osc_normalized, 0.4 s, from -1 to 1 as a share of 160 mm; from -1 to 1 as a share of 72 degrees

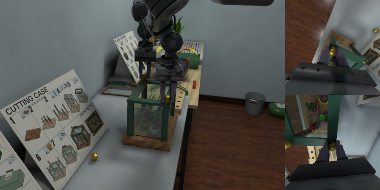R 354 -51 211, 0 0 -100, 99 12 0, 25. L 243 193 212, -1 0 -100, 99 15 -1, 25. Base. Camera 244 1056 571, 10 -92 -38, -99 -12 3

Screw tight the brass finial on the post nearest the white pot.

[0.000, 0.000, 0.000, -0.003, 0.000, -0.663, 1.00, -0.001, 0.001, -0.004, 0.001, 0.002, -0.663, 1.00, 0.000, 0.000, 0.000]
